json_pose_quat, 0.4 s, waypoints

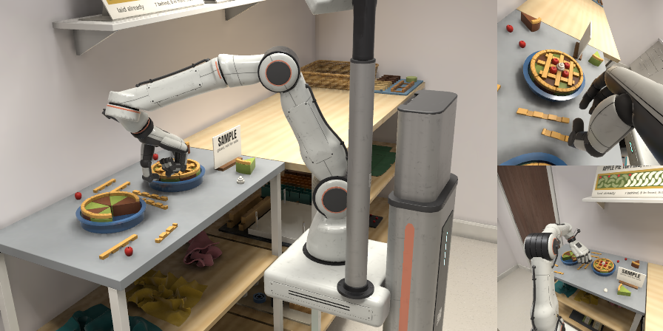R 561 95 931, 10 -1 -100, -28 -96 -2, 10, tips 24 44 154, 25 90 157, 9 61 105, -14 57 94, -31 55 84. Base. Camera -468 1327 1564, 48 -80 -35, -86 -50 -4
{"arm": {"position": [0.561, 0.095, 0.931], "rotation": [0.003, -0.989, 0.143, -0.050], "gripper": 0.010, "thumb": [0.024, 0.044, 0.154], "index": [0.025, 0.090, 0.157], "middle": [0.009, 0.061, 0.105], "ring": [-0.014, 0.057, 0.094], "little": [-0.031, 0.055, 0.084]}, "base": [0.000, 0.000, 0.000]}

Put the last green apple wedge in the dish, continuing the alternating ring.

{"arm": {"position": [0.511, -0.052, 0.929], "rotation": [-0.013, -0.995, 0.097, -0.019], "index": [0.025, 0.090, 0.156], "middle": [0.009, 0.062, 0.105], "little": [-0.030, 0.055, 0.084]}}
